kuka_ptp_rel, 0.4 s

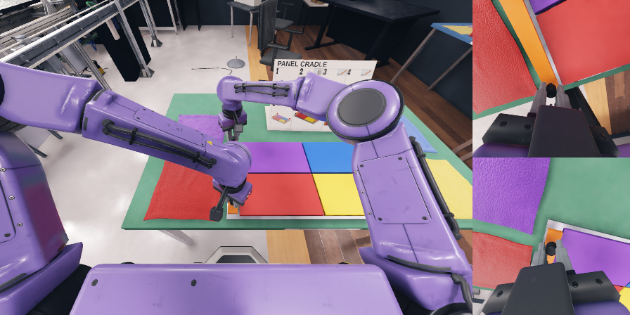R joints 118 -3 49 65 -20 -83 47, 564 15 83, -1 1 -100, 42 -91 -1, 21. L joints 137 15 60 128 -39 -65 75, 302 10 83, 0 0 -100, -54 -84 0, 21. Torso joints 655. Base. Head 0 54. Camera 123 0 561, 58 0 -81, 0 -100 0

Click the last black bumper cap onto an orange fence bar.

R: PTP_REL {A1 0.11, A2 0.28, A3 -0.13, A4 0.59, A5 -0.22, A6 0.42, A7 -0.06}
R: GRIP(10.8)
L: PTP_REL {A1 -0.11, A2 0.11, A3 -0.33, A4 0.02, A5 -0.29, A6 0.18, A7 -0.22}
L: GRIP(0.0)
